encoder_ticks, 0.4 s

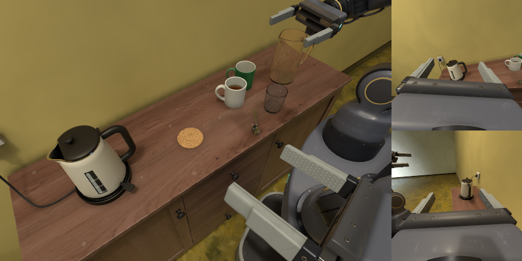R joints 7 -21 -11 137 72 67 57, 318 -125 1200, 48 87 -7, 87 -48 4, 110. L joints 46 -52 -25 129 59 78 59, 218 320 1265, 97 -24 -7, -24 -89 -39, 110. Torso joints 518. Camera 211 463 1498, 37 -52 -77, -85 -53 -5
2131,1809,1922,3604,2867,2814,2698,110,2566,1453,1759,3521,2722,2940,2717,110,518

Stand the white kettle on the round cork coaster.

2121,1829,1949,3597,2879,2777,2701,70,2566,1452,1758,3522,2721,2940,2717,110,518
